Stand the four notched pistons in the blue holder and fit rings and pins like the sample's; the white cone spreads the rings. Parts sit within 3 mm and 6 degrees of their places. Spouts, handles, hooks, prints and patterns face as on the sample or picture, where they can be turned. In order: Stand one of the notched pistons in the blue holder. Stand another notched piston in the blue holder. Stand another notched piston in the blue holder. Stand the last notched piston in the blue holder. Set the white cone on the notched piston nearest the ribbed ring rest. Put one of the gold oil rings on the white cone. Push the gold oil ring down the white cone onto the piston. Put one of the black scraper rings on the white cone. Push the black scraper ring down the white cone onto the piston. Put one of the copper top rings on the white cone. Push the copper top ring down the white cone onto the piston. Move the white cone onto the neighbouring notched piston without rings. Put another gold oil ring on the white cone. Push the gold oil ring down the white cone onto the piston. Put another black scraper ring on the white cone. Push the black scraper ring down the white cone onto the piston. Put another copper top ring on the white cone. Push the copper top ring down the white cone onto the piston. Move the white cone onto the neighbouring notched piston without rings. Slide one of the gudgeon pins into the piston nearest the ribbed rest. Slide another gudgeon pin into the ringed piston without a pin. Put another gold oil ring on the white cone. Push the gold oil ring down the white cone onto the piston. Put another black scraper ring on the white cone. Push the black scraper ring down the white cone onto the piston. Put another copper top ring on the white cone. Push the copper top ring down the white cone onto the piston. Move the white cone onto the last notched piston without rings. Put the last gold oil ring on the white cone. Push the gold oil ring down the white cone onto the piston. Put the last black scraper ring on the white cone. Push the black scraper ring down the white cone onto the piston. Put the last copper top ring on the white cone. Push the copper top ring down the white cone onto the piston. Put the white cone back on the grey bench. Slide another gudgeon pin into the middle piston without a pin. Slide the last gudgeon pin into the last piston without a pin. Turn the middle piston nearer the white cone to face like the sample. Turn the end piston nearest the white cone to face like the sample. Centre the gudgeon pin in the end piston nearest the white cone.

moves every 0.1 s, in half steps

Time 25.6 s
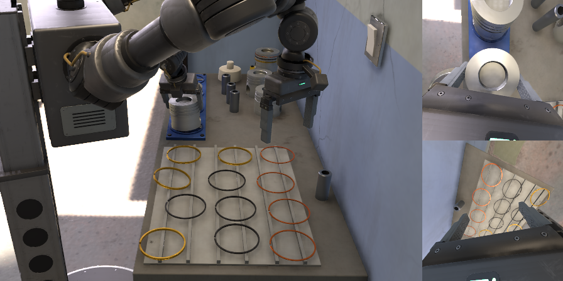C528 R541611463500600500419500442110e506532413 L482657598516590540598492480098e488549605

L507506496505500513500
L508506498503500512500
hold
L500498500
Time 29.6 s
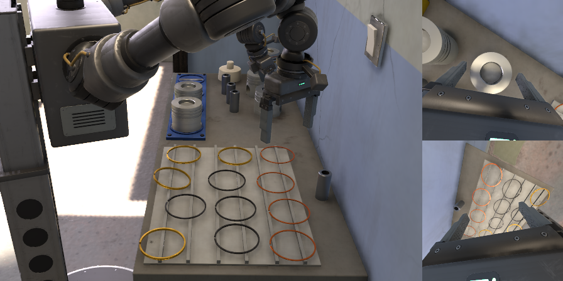C528 R541611463500600500419500442110e506532413 L557654635540591513531500405109e476564643

L500548498
L500542500e502540508
L498532500e500534508
L498516500
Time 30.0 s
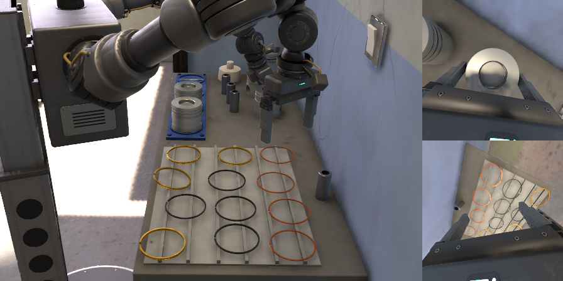C528 R541611463500600500419500442110e506532413 L556662635540591513531500405109e477572644

hold
hold
L500500500500500498473
hold
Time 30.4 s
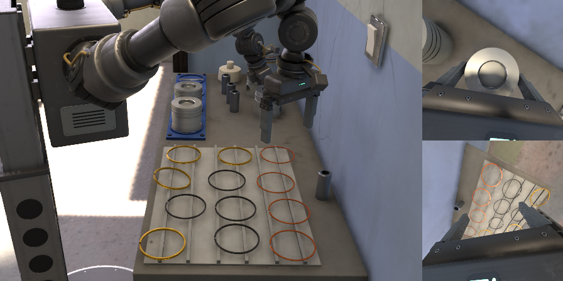C528 R541611463500600500419500442110e506532413 L556662634540591513531500405109e476572644

hold
hold
hold
hold
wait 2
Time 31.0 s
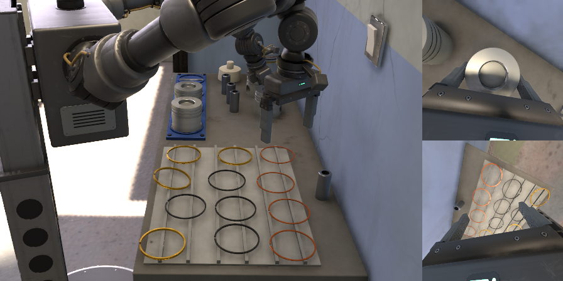C528 R541611463500600500419500442110e506532413 L556662634540591513531500405098e476572645

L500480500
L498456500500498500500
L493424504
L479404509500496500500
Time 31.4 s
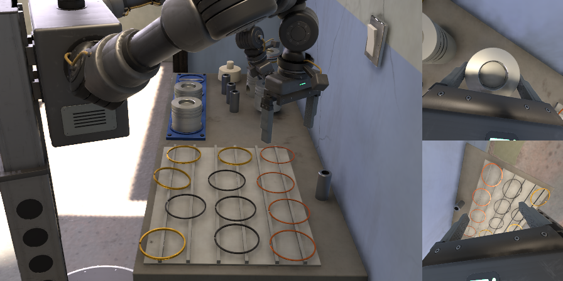C528 R541611463500600500419500442110e506532413 L556655635540591513532500405098e475567646

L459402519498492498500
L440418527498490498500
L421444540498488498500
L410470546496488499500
